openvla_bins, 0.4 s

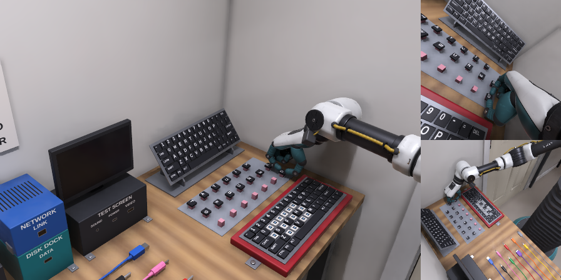R 185 83 988, -5 87 49, -77 -35 54, 5, tips 18 31 107, 18 58 109, 6 43 74, -10 40 65, -21 39 59. Base. Camera 1360, 5 -87 -49

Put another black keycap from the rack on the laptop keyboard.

127 122 116 128 128 128 0 128 131 127 129 125 128 128 128 125 128 128 124 129 128 126 128 128 128
